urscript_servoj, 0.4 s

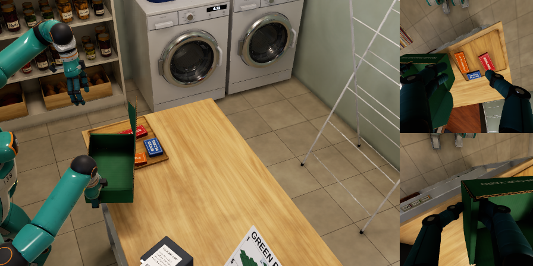R joints 68 57 -45 108 92 -86 -28, 443 -123 974, 0 36 -93, 1 93 36, 4, tips 0 -11 146, 12 10 146, -12 10 146. L joints 91 75 -44 116 108 -104 -32, 391 212 1149, 13 -9 -99, 18 98 -7, 70, tips 0 44 146, 12 -43 147, -12 -42 147. Torso joints 478. Base. Camera 674 -1073 2044, 8 75 -65, 99 -11 0
servoj([1.1906, 0.9945, -0.7847, 1.8810, 1.6121, -1.4965, -0.4929]) # right
rq_move(248) # right
set_thumb([0.000, -0.011, 0.146]) # right
set_index([0.012, 0.010, 0.146]) # right
set_middle([-0.012, 0.010, 0.146]) # right
servoj([1.5948, 1.3020, -0.7622, 2.0300, 1.8874, -1.8141, -0.5669]) # left
rq_move(114) # left
set_thumb([0.000, 0.044, 0.146]) # left
set_index([0.012, -0.043, 0.147]) # left
set_middle([-0.012, -0.042, 0.147]) # left
set_torso([0.478])
set_base([0.000, 0.000, 0.0000])

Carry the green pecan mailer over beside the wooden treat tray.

servoj([1.1893, 0.9952, -0.7834, 1.8842, 1.6105, -1.4931, -0.4916]) # right
rq_move(255) # right
set_thumb([0.000, 0.013, 0.133]) # right
set_index([0.012, -0.010, 0.136]) # right
set_middle([-0.012, -0.010, 0.135]) # right
servoj([1.5932, 1.3042, -0.7616, 2.0303, 1.8879, -1.8137, -0.5689]) # left
set_middle([-0.012, -0.043, 0.147]) # left
set_base([0.029, -0.062, 0.0891])
